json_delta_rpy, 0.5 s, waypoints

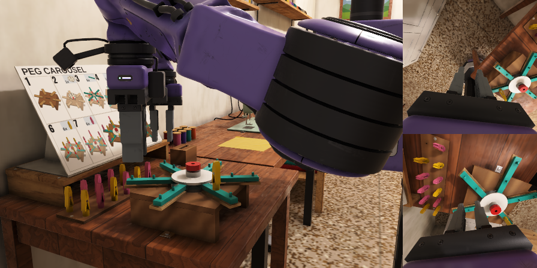R 470 88 171, -5 11 -99, -92 -40 0, 24. L 353 376 218, 0 0 -100, 41 -91 0, 28. Base. Camera 69 793 346, 38 -90 -21, -92 -39 -1

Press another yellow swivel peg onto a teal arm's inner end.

{"right": {"position": {"x": 106.1, "y": -50.2, "z": -75.2}, "rotation": {"roll": -5.6, "pitch": -2.3, "yaw": -25.4}}, "left": {"position": {"x": 0.0, "y": -0.1, "z": 0.0}}, "base": {"forward": 0.0, "left": -0.1, "turn_left": 0.0}}
